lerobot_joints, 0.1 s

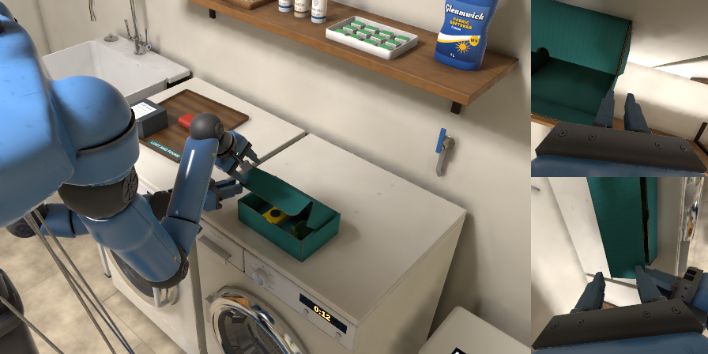R joints -33 18 110 -15 -96 -69, 557 26 1045, 57 6 -82, -81 -9 -57, 53. L joints -28 -11 103 -62 -28 69, 547 69 965, 98 -5 -19, 4 100 -8, 21. Torso joints 732. Base. Camera -145 -848 1887, 52 59 -61, 76 -66 1
{"right_j1.pos": -33.0, "right_j2.pos": 17.8, "right_j3.pos": 110.1, "right_j4.pos": -15.3, "right_j5.pos": -95.8, "right_j6.pos": -69.1, "right_grip.pos": 57, "left_j1.pos": -28.4, "left_j2.pos": -11.3, "left_j3.pos": 103.4, "left_j4.pos": -61.9, "left_j5.pos": -28.4, "left_j6.pos": 68.8, "left_grip.pos": 23, "t1.pos": 731.8, "forward.pos": 0.0, "left.pos": 0.0, "turn_left.pos": 0.0}

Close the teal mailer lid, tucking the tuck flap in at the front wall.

{"right_j1.pos": -33.0, "right_j2.pos": 17.7, "right_j3.pos": 110.1, "right_j4.pos": -15.3, "right_j5.pos": -95.8, "right_j6.pos": -69.0, "right_grip.pos": 57, "left_j1.pos": -22.2, "left_j2.pos": -11.9, "left_j3.pos": 106.3, "left_j4.pos": -40.0, "left_j5.pos": -23.7, "left_j6.pos": 48.2, "left_grip.pos": 23, "t1.pos": 731.8, "forward.pos": 0.1, "left.pos": 0.0, "turn_left.pos": 0.0}
